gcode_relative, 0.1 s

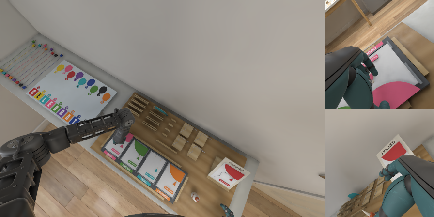R -23 -251 145, 63 76 -13, 77 -64 -1, 96, tips 16 -12 123, 24 106 124, 6 106 126, -10 40 66. L 338 252 55, 10 -4 -99, 83 -54 11, 36, tips 15 -12 112, 15 -83 115, 6 -43 74, -10 -40 66. Base. Head 3 69. Camera 216 2 874, 36 2 -93, 4 -100 0

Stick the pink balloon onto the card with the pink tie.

T2 G91 G1 X2.6 Y-0.2 Z-2.6 A0.9 B1.4 C-1.0 S34.3
T2 M100 (thumb) 0.0 2.7 -0.3
T2 M100 (index) 0.0 -0.9 -3.8
T2 M100 (middle) 0.0 -1.0 2.0
T2 M100 (ring) 0.0 0.0 1.7
